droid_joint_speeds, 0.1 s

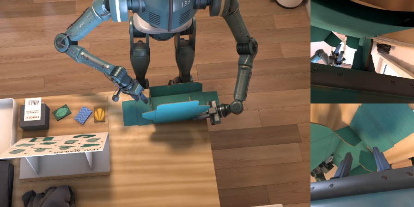R joints 23 54 -46 125 55 -64 88, 381 -144 853, 27 44 -85, -47 -71 -52, 50. L joints 26 33 -40 69 117 -66 83, 468 115 795, 4 -94 -34, 100 5 -1, 3. Torso joints 412. Base. Camera 965 -155 2323, -36 5 -93, 8 100 2

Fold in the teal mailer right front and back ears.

[0.16, -0.37, -0.72, 0.52, -1.79, -0.81, -0.36, 0.55, 0.00, 0.00, 0.00, 0.00, 0.00, 0.00, 0.00, 1.00, -0.001, 0.000, 0.000, 0.00]
